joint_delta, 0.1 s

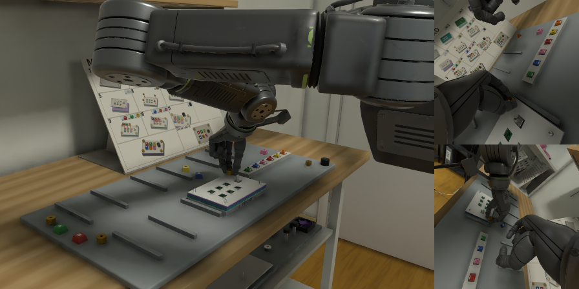R joints 112 57 -118 120 105 -39 -15, 442 -128 139, 0 0 -100, 34 94 0, 11, tips 15 23 90, 14 56 91, 6 36 62, -8 34 55, -18 33 50. L joints 92 27 -113 123 39 -65 88, 430 -4 49, 0 0 -100, -90 43 0, 7, tips 17 -29 105, 16 -50 105, 4 -48 106, -8 -33 53, -18 -34 48. Torso joints 669. Base. Camera -41 673 361, 58 -76 -30, -79 -61 3

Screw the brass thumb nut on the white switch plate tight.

Rt500500500i500501500m500500500l500500500 L500500500500500500500493t495491497i502508498m501503498r500500499l500500500 B500500500
